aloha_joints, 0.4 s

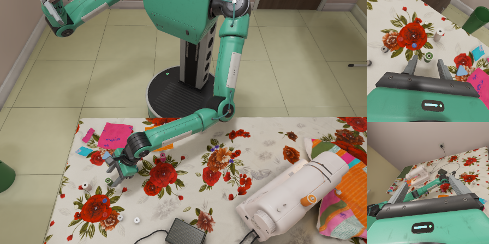R joints 65 31 -21 120 -94 75 28, 533 -83 554, 38 88 -29, 81 -46 -36, 110. L joints 45 18 -40 72 -140 58 -2, 800 120 60, 57 -34 -75, -51 -86 -1, 53. Torso joints 440. Camera 906 485 903, -48 -26 -84, -51 86 2
[0.780, 0.313, -0.696, 1.254, -2.448, 1.010, -0.031, 0.49, 1.127, 0.548, -0.363, 2.090, -1.648, 1.313, 0.485, 1.00, 0.440]

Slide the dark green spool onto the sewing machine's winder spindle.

[0.798, 0.263, -0.714, 1.137, -2.446, 0.948, -0.069, 0.45, 1.127, 0.548, -0.363, 2.091, -1.648, 1.313, 0.485, 1.00, 0.440]
